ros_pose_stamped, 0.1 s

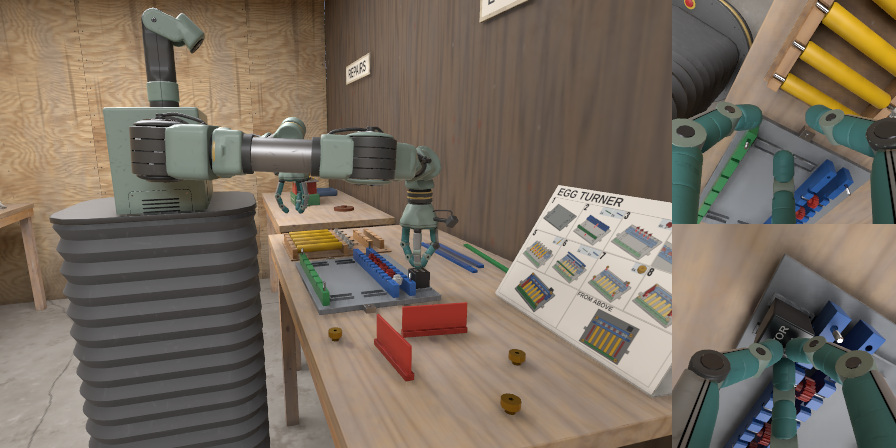R 590 -93 75, 0 0 -100, -100 -1 0, 4, tips 0 -10 146, 9 5 147, -9 5 147. L 340 301 163, 0 0 -100, 47 88 0, 39, tips 0 27 146, 24 -14 147, -24 -14 146. Base. Camera 171 -1009 387, 22 95 -21, 97 -23 -2
right_pose: {position: {x: 0.5903, y: -0.0927, z: 0.0755}, orientation: {x: 0.709, y: -0.705, z: 0.000, w: 0.001}}
right_gripper: {position: 0.0041}
right_thumb: {thumb_x: 0.0000, thumb_y: -0.0096, thumb_z: 0.1463}
right_index: {index_x: 0.0091, index_y: 0.0051, index_z: 0.1467}
right_middle: {middle_x: -0.0088, middle_y: 0.0051, middle_z: 0.1465}
left_pose: {position: {x: 0.3398, y: 0.3013, z: 0.1628}, orientation: {x: -0.243, y: -0.970, z: 0.001, w: 0.002}}
left_gripper: {position: 0.0386}
left_thumb: {thumb_x: 0.0000, thumb_y: 0.0272, thumb_z: 0.1464}
left_index: {index_x: 0.0236, index_y: -0.0137, index_z: 0.1467}
left_middle: {middle_x: -0.0237, middle_y: -0.0140, middle_z: 0.1463}
base: {forward: 0.0000, left: 0.0000, turn_left: 0.000}

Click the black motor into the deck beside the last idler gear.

right_pose: {position: {x: 0.5901, y: -0.0926, z: 0.0644}, orientation: {x: 0.709, y: -0.705, z: 0.000, w: 0.001}}
right_gripper: {position: 0.0038}
right_thumb: {thumb_x: 0.0000, thumb_y: -0.0095, thumb_z: 0.1462}
right_index: {index_x: 0.0089, index_y: 0.0051, index_z: 0.1467}
right_middle: {middle_x: -0.0081, middle_y: 0.0051, middle_z: 0.1464}
left_gripper: {position: 0.0389}
left_thumb: {thumb_x: 0.0000, thumb_y: 0.0271, thumb_z: 0.1464}
left_index: {index_x: 0.0239, index_y: -0.0133, index_z: 0.1469}
left_middle: {middle_x: -0.0238, middle_y: -0.0137, middle_z: 0.1461}
base: {forward: 0.0000, left: 0.0002, turn_left: 0.000}
